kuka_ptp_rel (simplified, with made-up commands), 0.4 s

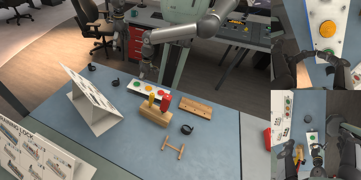R joints 128 53 -123 123 -77 18 -24, 444 -277 317, 0 1 -100, -100 -1 0, 126, tips 0 -73 145, 23 71 147, 0 71 147, -23 71 147. L joints 82 -5 -108 81 -71 -5 -16, 445 -93 88, -1 -1 -100, 98 -21 0, 1, tips 0 12 129, 23 -90 138, 0 -7 131, -23 -91 139. Torso joints 834. Base. Camera 1144 155 759, -62 -28 -73, -44 90 2

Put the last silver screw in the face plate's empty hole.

R: PTP_REL {A1 0.03, A2 0.13, A3 -0.04, A4 0.03, A5 -0.01, A6 -0.03, A7 -0.09}
L: PTP_REL {A1 -0.59, A2 -0.37, A3 -0.42, A4 -0.76, A5 0.44, A6 -0.29, A7 -0.34}
L: GRIP(0.0)
